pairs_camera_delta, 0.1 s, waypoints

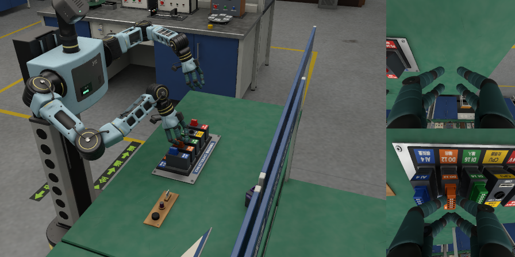R -44 47 1461, 40 81 43, 33 -57 76, 6, tips 19 -11 129, 19 12 130, -19 6 130, -19 -3 130. L 23 -207 1765, 39 84 38, 31 -51 80, 21, tips 19 19 131, 19 -19 131, -19 -19 131, -19 19 131. Base. Camera 939, -1 -84 -54

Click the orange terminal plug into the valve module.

R: position x=+0 y=+8 z=+5 rotation rx=-0.1 ry=-0.5 rz=-0.1 grip=-6 thumb thumb_x=+0 thumb_y=+29 thumb_z=-18 index index_x=+0 index_y=-46 index_z=-42 middle middle_x=+0 middle_y=-41 middle_z=-40 ring ring_x=+0 ring_y=+41 ring_z=-42 | L: position x=+1 y=+1 z=-1 rotation rx=+0.1 ry=+0.0 rz=+0.0 grip=-1 thumb thumb_x=+0 thumb_y=-1 thumb_z=+0 index index_x=+0 index_y=+0 index_z=+0 middle middle_x=+0 middle_y=+0 middle_z=+0 ring ring_x=+0 ring_y=-1 ring_z=+0 | base forward=-1 left=+0 turn_left=+0.0
